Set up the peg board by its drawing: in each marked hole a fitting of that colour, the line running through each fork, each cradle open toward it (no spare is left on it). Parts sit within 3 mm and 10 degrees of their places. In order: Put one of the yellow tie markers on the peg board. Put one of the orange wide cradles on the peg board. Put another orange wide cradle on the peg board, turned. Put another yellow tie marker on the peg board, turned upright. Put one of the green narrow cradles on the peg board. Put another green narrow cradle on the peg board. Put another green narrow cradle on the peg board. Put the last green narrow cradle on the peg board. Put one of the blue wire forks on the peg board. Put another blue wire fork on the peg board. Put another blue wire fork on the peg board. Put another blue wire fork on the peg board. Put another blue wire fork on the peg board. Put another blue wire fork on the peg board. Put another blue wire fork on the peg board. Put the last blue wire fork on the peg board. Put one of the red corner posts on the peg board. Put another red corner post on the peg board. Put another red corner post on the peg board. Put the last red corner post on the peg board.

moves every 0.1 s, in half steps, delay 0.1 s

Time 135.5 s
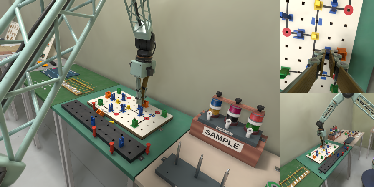C526 R511618472500600500568500573011e481455389

hold
R500506500
R500500500
hold
R500498500
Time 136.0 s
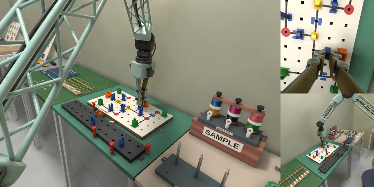C526 R511620472500600500568500573011e481456389

hold
hold
R500498500500500500513
hold
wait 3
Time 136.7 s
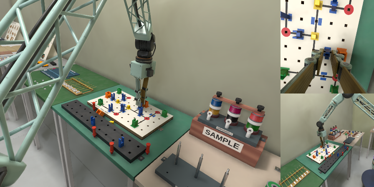C526 R511619472500600500568500573024e481456389

hold
R498488499
R500474500
R500462500
R501464498
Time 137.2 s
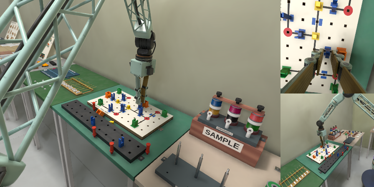C526 R511615472500600500568500573024e481454387

R498476490500492500500
R494492478500484500500
R489500460500474500500
R485500443500468500500
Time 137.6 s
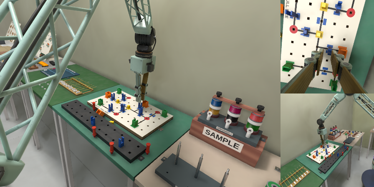C526 R510612469500600500562500578024e480451385

R483498434500464500500
R484500432497462501500
R482498431497462501500
R482500431497464501500
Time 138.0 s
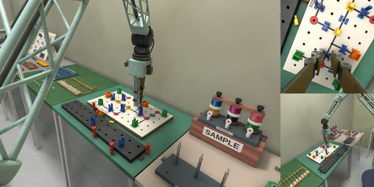C526 R506612455500600501539499592024e478444377

R481500429497464501500
R483500429497464501500
R483500429497462501500
R484498432497462501500
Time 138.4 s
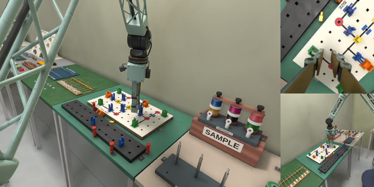C526 R502612440500600501513499599024e476437369

R484500432496464500500
R483498429496464500500
R483500429497464501500
R483500429497464501500
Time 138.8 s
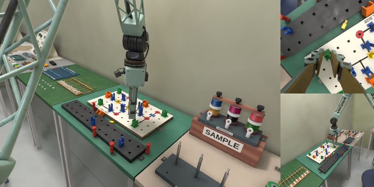C526 R499612426500600501486499599024e474431362

R482500431497464501500
R482500431496462500500
R483500429496462500500
R482500431497464501500
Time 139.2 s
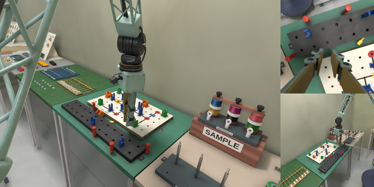C526 R495612409500600501456499590024e472425353

R481498429497464501500
R482500431498464499500
R484504441498464499500
R488510451497468501500
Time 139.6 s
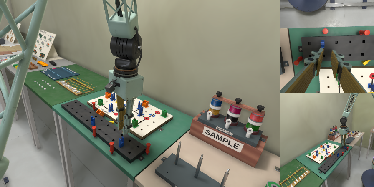C526 R491612396500600501437499577024e471422347

R493524471496480500500
R497534486496490500500
R497534497
R501524498
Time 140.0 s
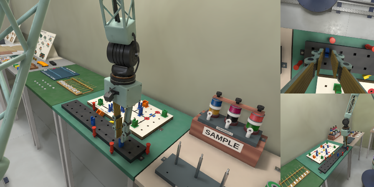C526 R490618391500600500427500568024e472424350

R500512500
hold
hold
hold
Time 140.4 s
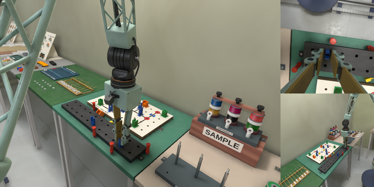C526 R490619391500600500427500568024e473425351

R500500500500500500476
hold
hold
hold
hold
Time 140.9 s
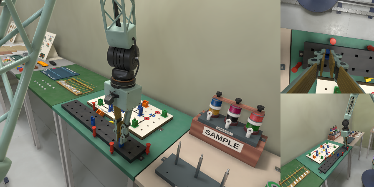C526 R490619391500600500427500568011e473425351

hold
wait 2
R500484500
R501466503
R500436515
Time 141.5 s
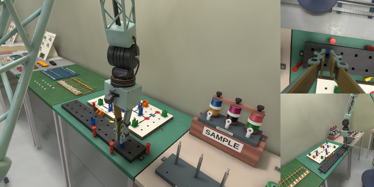C526 R490617391500600500427500568011e473424350

R498422534
R495430563
R495456592
R494482609499500502500
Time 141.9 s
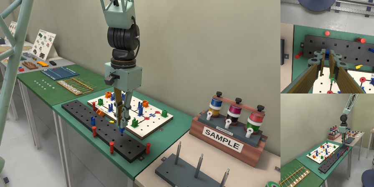C526 R489602403500600499427501568011e466419343

R495494613
R491502616
R492502614
R494502615
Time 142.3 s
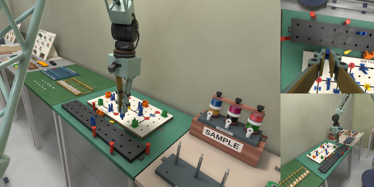C526 R488601423500600498427502568011e466424353

R494504615
R493504617
R492502614
R494502615
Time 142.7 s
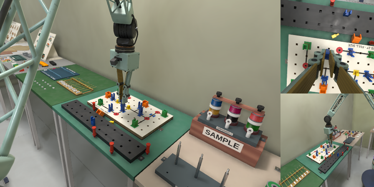C526 R487602447500600498427502568011e466433366

R492502614
R494504611
R495502602
R496502579
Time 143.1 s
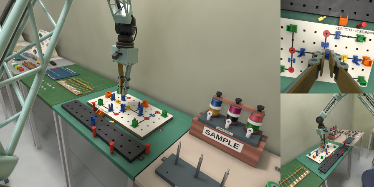C526 R485602470500600497427502568011e465443380

R496502550
R496502524
R499504508
R500512500
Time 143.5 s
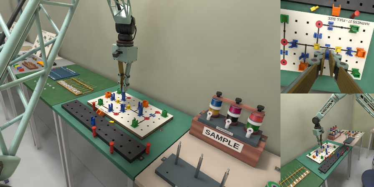C526 R485602479500600499427500568011e465448386

R500526500
R500546500
R500558500
R500550500
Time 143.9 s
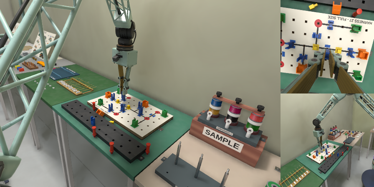C526 R485610480500600499427500568011e466452390

R500532500
R500514500
hold
hold
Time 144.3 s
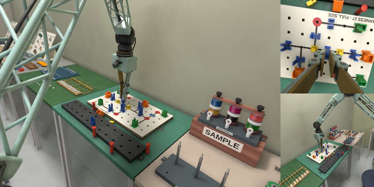C526 R485615479500600500427500568011e466454392

hold
R500502500
R500506500
R500510500
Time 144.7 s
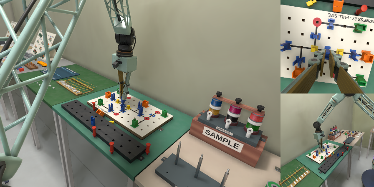C526 R485615479500600500427500568011e466454392

R500510500
R500510500
R500512500
R500514500
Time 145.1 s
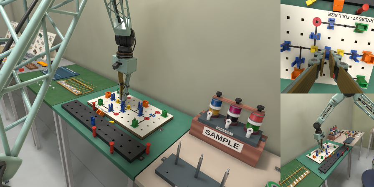C526 R485617479500600500427500568011e466455392

R500516500
R500518500
R500520500
R500518500
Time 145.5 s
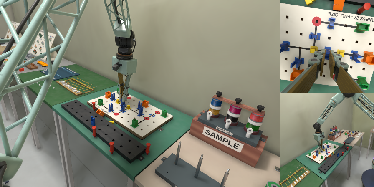C526 R485619480500600500427500568011e467456393

R500510500
R500502500
R500500500
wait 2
R500498500500500500523
hold
